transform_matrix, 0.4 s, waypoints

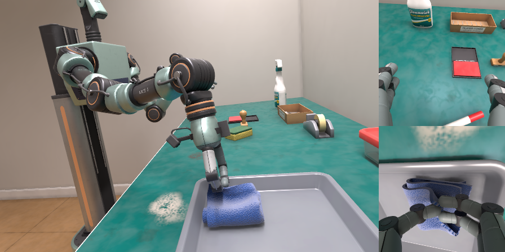R 603 -645 43, 15 -22 -97, 2 98 -22, 0, tips 0 -10 130, 12 4 131, -12 2 130. L 541 238 182, 74 0 -67, 0 -100 0, 126, tips 0 75 145, 12 -74 147, -12 -74 147. Camera 647 -1089 282, -19 96 -22, 98 16 -13
right matrix: -0.989 0.017 0.145 0.603 -0.016 0.976 -0.218 -0.645 -0.146 -0.218 -0.965 0.043; gripper: 0.000; thumb: 0.000 -0.010 0.130; index: 0.012 0.004 0.131; middle: -0.012 0.002 0.130
left matrix: 0.672 0.002 0.740 0.541 -0.001 -1.000 0.004 0.238 0.740 -0.004 -0.672 0.182; gripper: 0.126; thumb: 0.000 0.075 0.145; index: 0.012 -0.074 0.147; middle: -0.012 -0.074 0.147

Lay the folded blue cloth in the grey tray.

right matrix: -0.993 0.027 0.116 0.607 -0.009 0.954 -0.298 -0.631 -0.119 -0.297 -0.947 0.051; thumb: 0.000 -0.001 0.124; index: 0.012 -0.004 0.127; middle: -0.012 -0.003 0.127
left matrix: 0.672 0.002 0.740 0.541 -0.001 -1.000 0.004 0.238 0.740 -0.003 -0.672 0.182
